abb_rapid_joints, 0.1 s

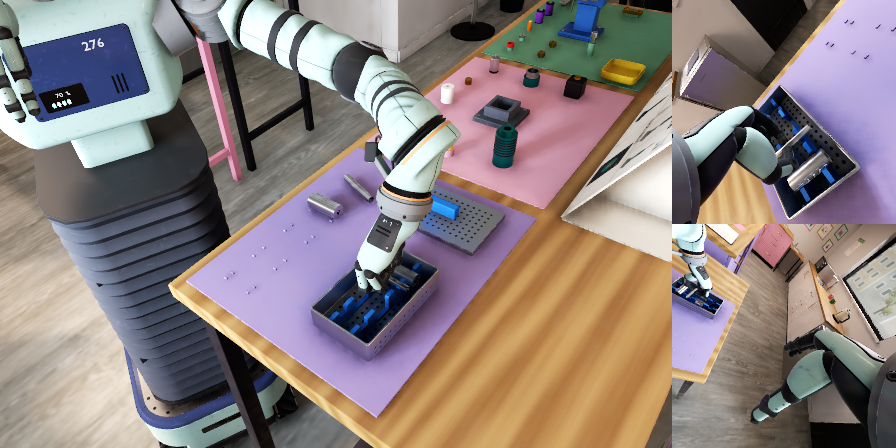R joints 137 56 -78 113 -117 108 -127, 403 -38 321, 0 0 -100, 100 0 0, 81, tips 13 -10 103, 18 89 104, 3 89 105. L joints 67 49 -34 64 114 -105 -12, 606 281 36, -10 22 -97, -40 88 24, 0, tips 15 -30 90, 16 -46 91, 5 -37 55. Torso joints 231. Base. Camera 1023 58 571, -69 27 -67, 43 90 -8
T_ROB_R: MoveAbsJ [136.5,56.4,-78.2,113.4,-116.6,108.4,-127.4], vmax, fine, tool0;
T_ROB_R: g_MoveTo 80.6;
T_ROB_R: Set_thumb [12.6,-10.2,103.3];
T_ROB_R: Set_index [17.8,89.0,104.3];
T_ROB_R: Set_middle [3.4,89.4,105.3];
T_ROB_L: MoveAbsJ [67.0,48.8,-34.3,63.8,114.3,-105.0,-12.3], vmax, fine, tool0;
T_ROB_L: g_MoveTo 0.0;
T_ROB_L: Set_thumb [15.0,-30.1,90.0];
T_ROB_L: Set_index [16.0,-45.8,91.2];
T_ROB_L: Set_middle [5.3,-36.6,54.8];
Set_torso [230.7];
Set_base [0.0,0.0,0.0];

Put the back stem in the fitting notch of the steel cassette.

T_ROB_L: MoveAbsJ [65.6,48.7,-34.2,64.6,112.8,-103.4,-12.5], vmax, fine, tool0;
T_ROB_L: g_MoveTo 0.4;
T_ROB_L: Set_thumb [15.5,-33.7,88.5];
T_ROB_L: Set_index [16.4,-42.8,89.2];
T_ROB_L: Set_middle [5.3,-36.6,54.7];
